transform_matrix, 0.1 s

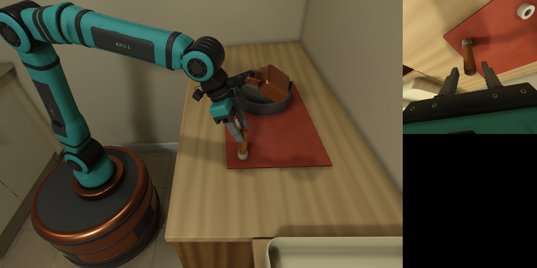R 610 -501 113, 31 -28 -91, 68 74 0, 49. Camera 365 -933 567, 21 70 -68, 93 -36 -9
matrix: -0.670 0.675 0.308 0.610 0.613 0.738 -0.284 -0.501 -0.419 -0.001 -0.908 0.113; gripper: 0.049

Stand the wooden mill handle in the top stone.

matrix: -0.670 0.675 0.308 0.614 0.613 0.738 -0.284 -0.505 -0.419 -0.001 -0.908 0.101
